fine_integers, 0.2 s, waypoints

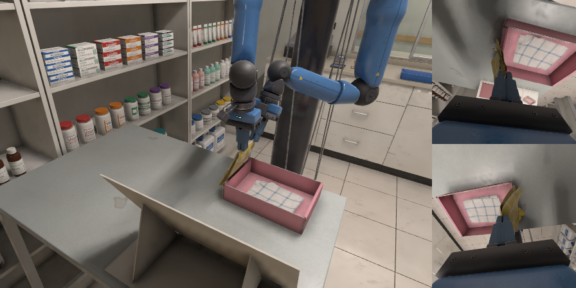R 427 -36 1007, -4 8 -100, -4 -100 -8, 2. L 347 -29 1001, 42 -9 -90, 4 100 -8, 5. Base. Camera 1128 246 1439, -76 -41 -50, -49 87 4
42735,-3550,100664,-30642,593,701,204,34665,-2893,100060,319,27043,-1232,477,0,0,0

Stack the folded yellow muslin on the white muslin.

42741,-3475,100592,-30624,598,699,0,34658,-2860,99998,323,27044,-1216,686,2,-24,0
